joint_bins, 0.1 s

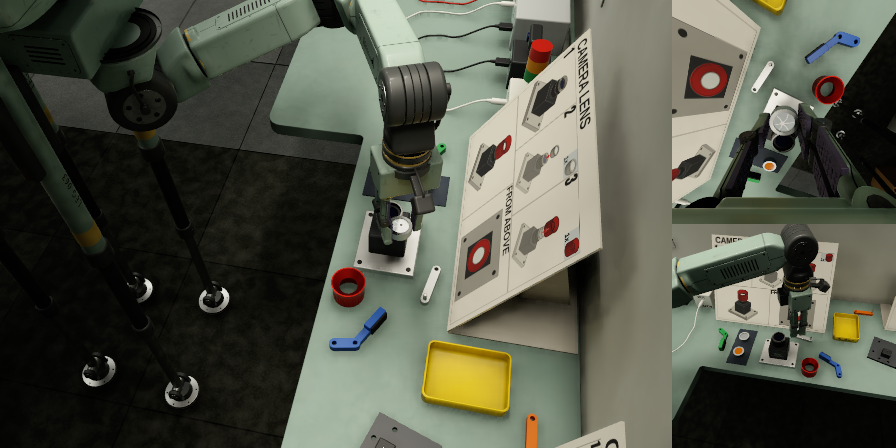R joints -34 105 76 99 72 101 -4, 686 -155 132, -1 0 -100, -91 -42 1, 35. Torso joints 578. Base. Camera 735 -716 866, -15 59 -80, 98 20 -4

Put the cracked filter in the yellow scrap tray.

141 128 132 115 131 127 137 50 128 128 128 128
